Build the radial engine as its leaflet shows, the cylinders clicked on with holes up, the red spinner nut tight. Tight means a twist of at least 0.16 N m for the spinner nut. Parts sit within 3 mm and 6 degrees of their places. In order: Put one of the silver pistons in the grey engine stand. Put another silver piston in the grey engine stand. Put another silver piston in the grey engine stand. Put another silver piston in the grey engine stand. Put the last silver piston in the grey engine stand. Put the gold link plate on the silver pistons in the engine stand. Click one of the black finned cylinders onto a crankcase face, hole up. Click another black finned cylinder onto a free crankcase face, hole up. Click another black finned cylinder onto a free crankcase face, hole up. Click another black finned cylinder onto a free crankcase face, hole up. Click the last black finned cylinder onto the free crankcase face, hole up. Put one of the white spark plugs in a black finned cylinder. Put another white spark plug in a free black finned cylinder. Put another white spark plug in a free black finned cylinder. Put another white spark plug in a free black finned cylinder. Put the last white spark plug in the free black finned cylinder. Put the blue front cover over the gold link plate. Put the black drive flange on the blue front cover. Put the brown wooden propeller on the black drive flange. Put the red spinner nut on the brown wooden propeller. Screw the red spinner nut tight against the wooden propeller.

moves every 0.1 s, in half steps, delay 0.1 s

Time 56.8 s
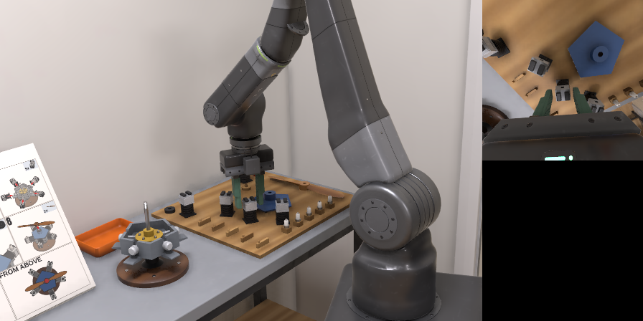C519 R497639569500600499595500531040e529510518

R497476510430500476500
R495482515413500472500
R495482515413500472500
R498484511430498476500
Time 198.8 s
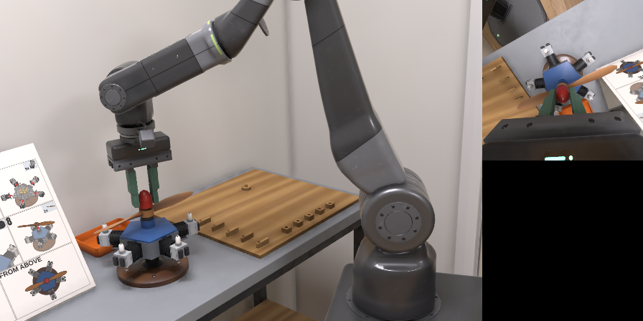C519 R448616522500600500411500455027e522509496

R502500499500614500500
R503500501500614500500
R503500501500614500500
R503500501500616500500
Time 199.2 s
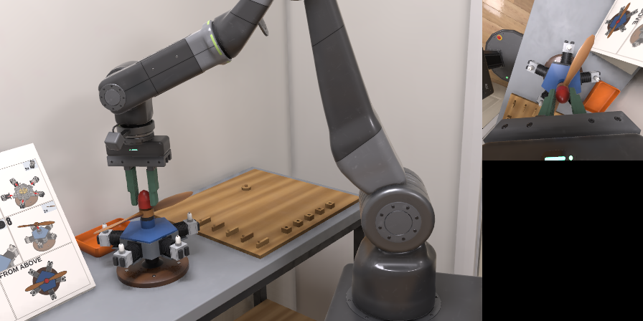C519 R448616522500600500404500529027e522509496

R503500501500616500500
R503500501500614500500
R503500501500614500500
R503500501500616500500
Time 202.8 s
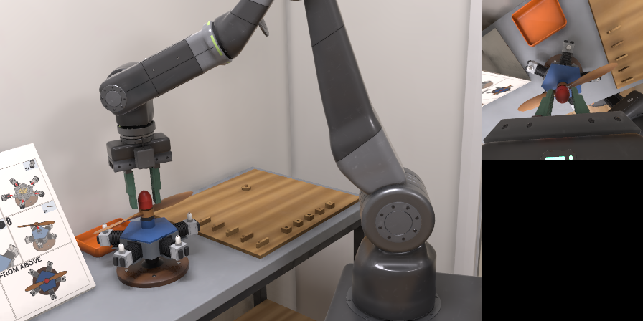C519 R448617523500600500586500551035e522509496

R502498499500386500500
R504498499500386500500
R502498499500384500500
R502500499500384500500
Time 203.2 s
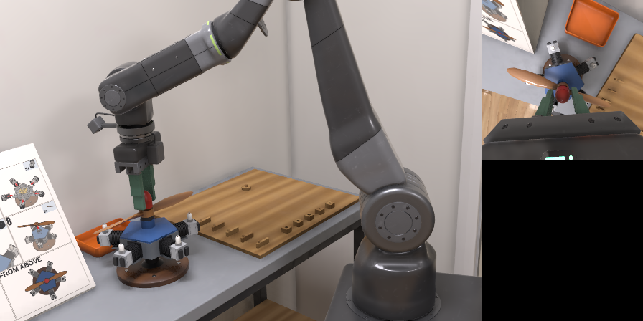C519 R448616523500600500528500596035e522509496

R502500499500386500500
R502498499500386500500
R502498499500386500500
R504500499500384500500
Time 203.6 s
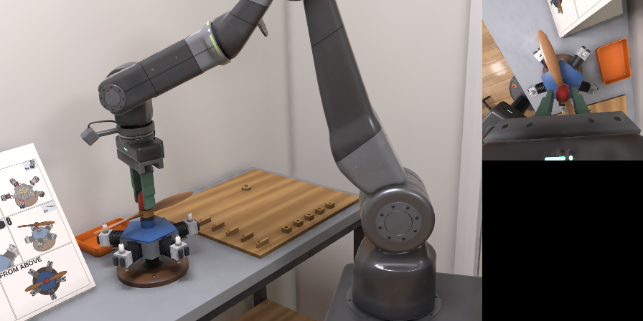C519 R448616522500600500438500578035e522509496

R504500499500384500500
R502498499500386500500
R502498499500386500500
R503498501500392500465
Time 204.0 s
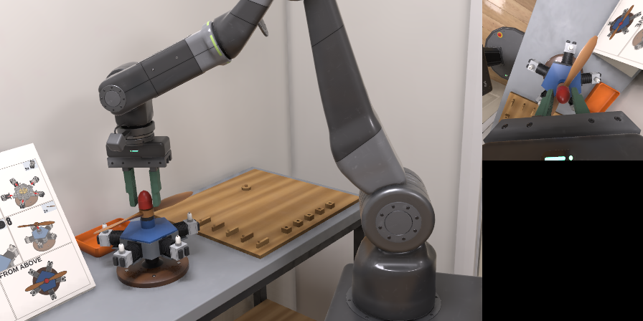C519 R448616522500600500400500505035e522509496

R503500501500432500500
hold
R502498499500496500500
hold
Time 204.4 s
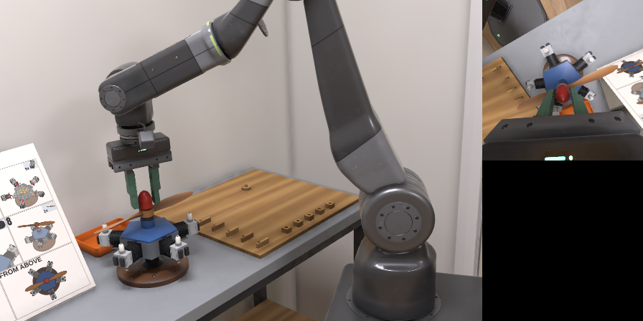C519 R448616522500600500411500455026e522509496

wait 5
R504496499
hold
hold
R504496499500548500500
R504496499500596500500
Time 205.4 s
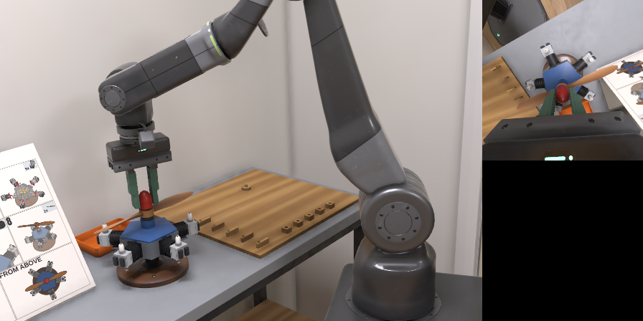C519 R448616522500600500411501455026e522509496

R504496499500614500500
R504496499501616502500
R504496499501616502500
R504496499500616500500
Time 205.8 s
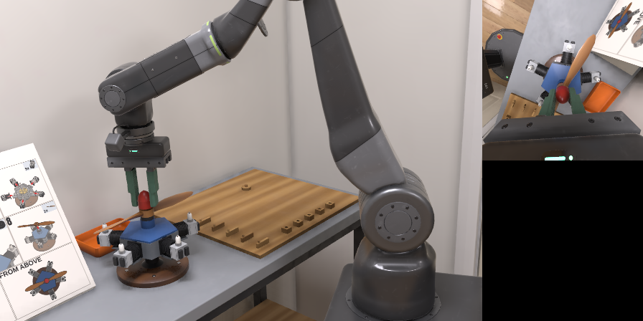C519 R448617522500600500402500518026e522509496

R504496501500616500500
R504496501500616500500
R504496501500616500500
R504496501500616500500
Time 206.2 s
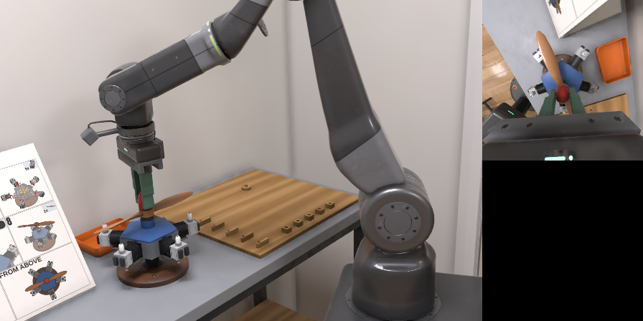C519 R448617522500600500458500591026e522509496

R504496501500618500500
R504496501500618500500
R504496501500616500500
R504496501500616500500
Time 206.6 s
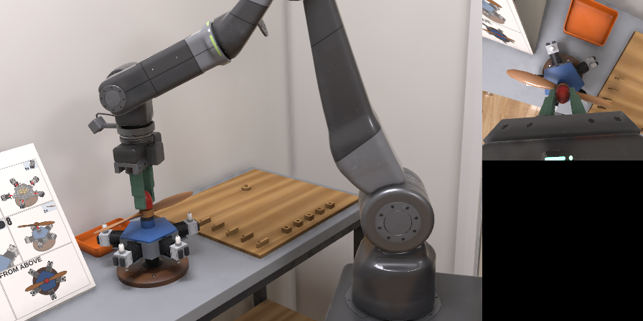C519 R448617523500600500541500591026e522509496

R504496501500616500500
R504496501500616500500
R504496501500616500500
R504496501500616500500
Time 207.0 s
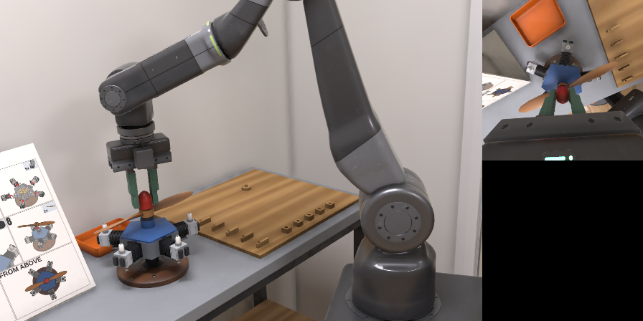C519 R448617523500600500595500530026e522509496

R506496500500616500500
R506496500500616500500
R506496498500618500500
R506496498500618500500
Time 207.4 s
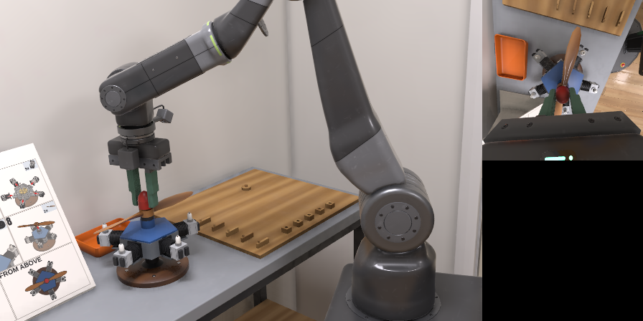C519 R448617523500600500585500448026e522509496

R506496498500616500500
R504496499500608500514
R504496499500568500509
R504496499500526500500
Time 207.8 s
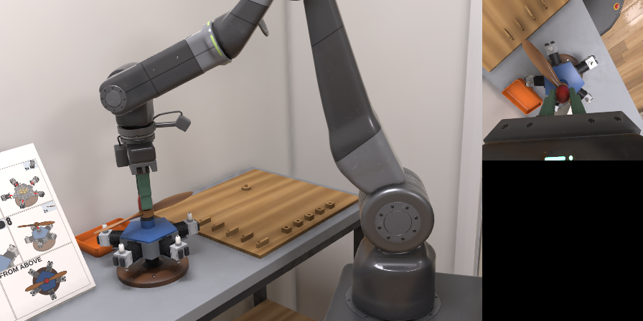C519 R448617523500600500519500402026e522509496

hold
hold
hold
R503500501500492500500
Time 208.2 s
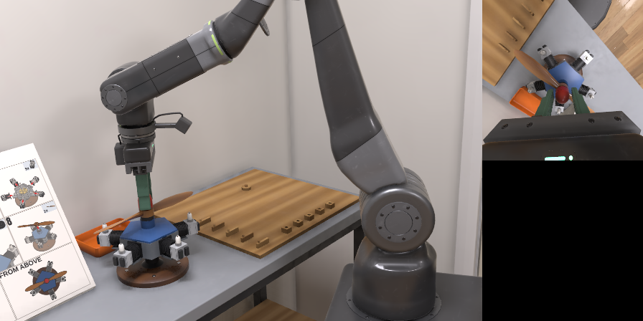C519 R448616522500600500508500400035e522509496

R503500501500454500500
R503500501500412500500
R502498499500390500500
R502498499500384500500
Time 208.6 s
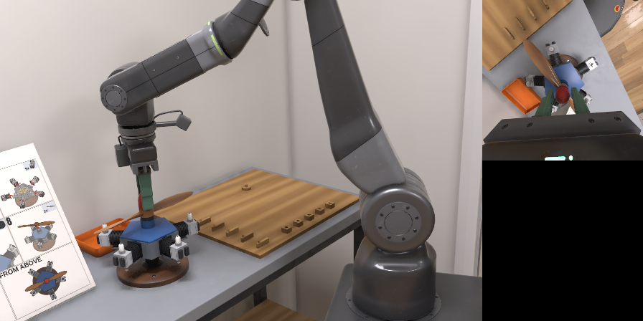C519 R448617523500600500540500408035e522509496

R500498500500384500500
R500498500500386500500
R502498499500386500500
R502498499500384500500
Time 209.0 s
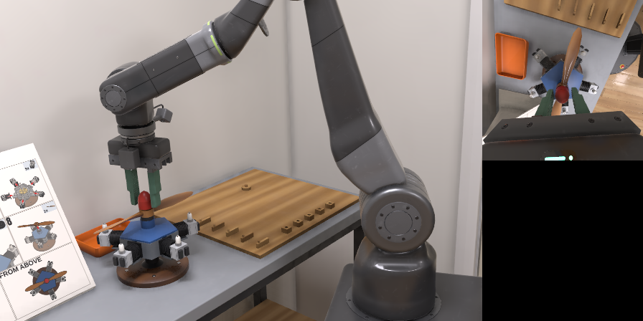C519 R448616523500600500595500469035e522509496

R502500499500384500500
R500500500500386500500
R502500499500386500500
R502498499500386500500
